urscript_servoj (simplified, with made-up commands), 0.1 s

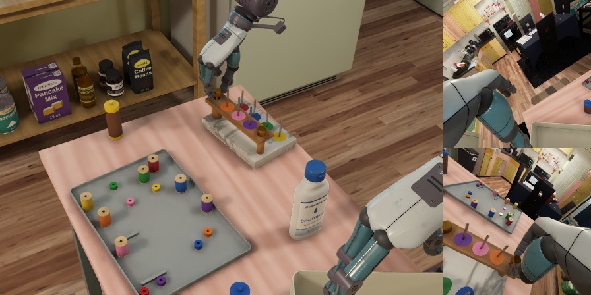R joints 48 106 -62 112 89 -19 4, 499 -623 999, 5 0 -100, 99 13 5, 7, tips 22 39 153, 24 77 155, 9 55 79. L joints 105 46 -63 112 66 -98 58, 687 157 1330, 0 0 -100, -100 0 0, 119, tips 22 14 152, 30 -130 154, 6 -130 154. Torso joints 532. Base. Camera 1052 411 1886, -35 -64 -68, -88 47 2
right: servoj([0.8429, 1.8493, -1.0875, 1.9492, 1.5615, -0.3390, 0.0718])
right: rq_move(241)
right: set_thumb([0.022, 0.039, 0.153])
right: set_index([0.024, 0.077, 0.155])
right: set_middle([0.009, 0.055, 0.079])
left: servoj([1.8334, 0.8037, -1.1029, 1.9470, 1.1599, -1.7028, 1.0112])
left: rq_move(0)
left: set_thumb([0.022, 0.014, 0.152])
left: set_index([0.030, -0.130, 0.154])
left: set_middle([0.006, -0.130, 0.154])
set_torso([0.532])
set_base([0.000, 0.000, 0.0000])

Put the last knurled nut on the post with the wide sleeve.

right: servoj([0.9037, 1.8465, -1.1338, 1.9980, 1.1815, -0.3926, 0.5609])
right: rq_move(255)
right: set_thumb([0.023, 0.048, 0.150])
right: set_index([0.025, 0.067, 0.152])
set_base([0.000, 0.000, 0.0002])
